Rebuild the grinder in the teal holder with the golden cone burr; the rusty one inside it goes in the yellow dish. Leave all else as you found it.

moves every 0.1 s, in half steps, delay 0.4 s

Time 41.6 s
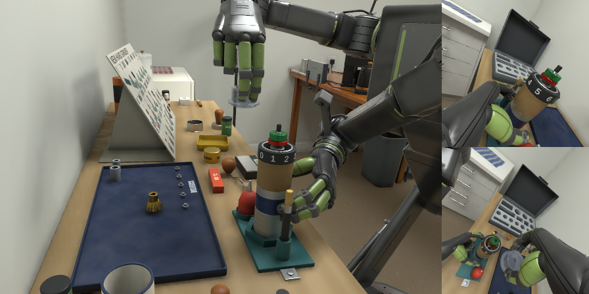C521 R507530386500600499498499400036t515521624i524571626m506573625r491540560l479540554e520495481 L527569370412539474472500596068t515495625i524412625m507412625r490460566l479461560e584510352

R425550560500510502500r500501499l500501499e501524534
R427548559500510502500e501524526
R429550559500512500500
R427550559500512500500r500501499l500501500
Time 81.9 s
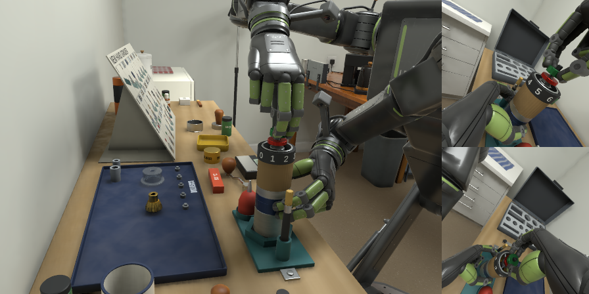C521 R526539370500600499508499400020t515530624i524563625m506565625r490543556l478542551e521494469 L526570370411538474472500596047t515484624i523422625m506422625r490458556l478458551e583510353

R479444510500508500500
R456448518500516500500
R431470531500524500500
R411498539500530500500e497496530
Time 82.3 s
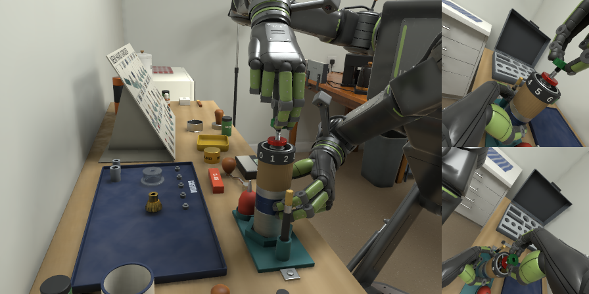C521 R526532370500600499508499400020t515530624i524563625m507565625r490543556l478542551e521491469 L526570370411538474472500596047t515484624i523422625m506422625r490458556l478458551e583510353

R407526539500532500500
R411540537500532500500
R415550534500530500500
R417554534500530500500
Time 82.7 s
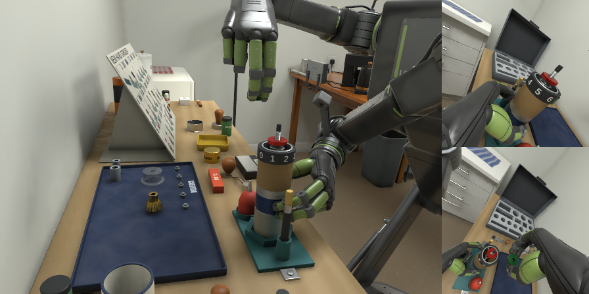C521 R512526376500600499491499400020t515530624i524563625m507565625r490543556l478542551e521488474 L526570370411538474472500596047t515484624i523422625m506422625r490458556l478458551e583510353

R417556534500530500500
R417554534500528502500e497522506 Lt500469492
R417554534500528502500e498518502
R419552534500530500500t501512497i499495498
